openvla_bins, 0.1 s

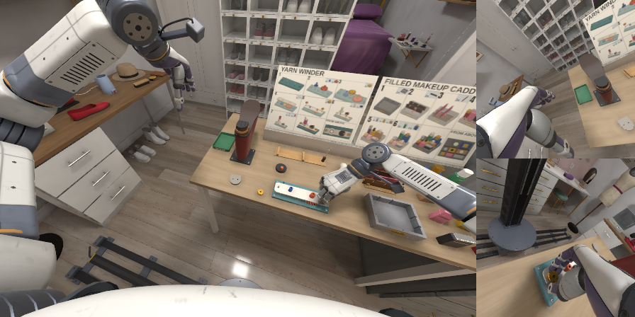R 348 156 617, 0 67 74, -95 23 -20, 19, tips 15 28 125, 24 62 126, 6 63 126, -10 40 66, -21 39 59. L -154 -183 468, 0 67 74, -7 74 -67, 96, tips 15 12 123, 21 -106 124, 4 -106 125, -13 -107 122, -28 -104 102. Base. Camera 611, 0 -67 -74

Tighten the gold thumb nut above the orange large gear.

128 128 128 128 128 128 5 129 135 125 128 125 127 128 125 126 128 127 127 128 128 126 128 128 128 128 128 128 255 128 128 128 128 128 128 128 128 128 128 128 128 128 128 128 128 128 128
